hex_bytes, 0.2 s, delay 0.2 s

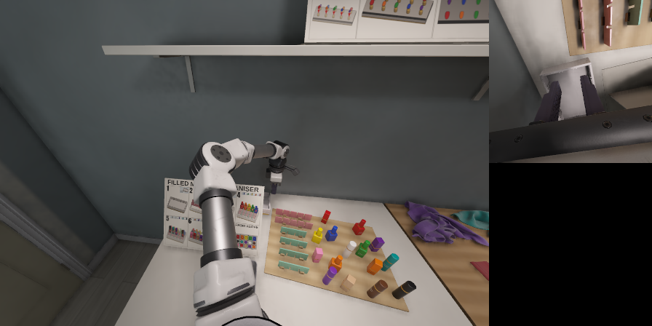R 144 563 585, 0 100 1, -16 1 -99, 30. Base. Camera 712, 0 57 82, 100 0 0

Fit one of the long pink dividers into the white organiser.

9C79918397FD7FD864D08800800800
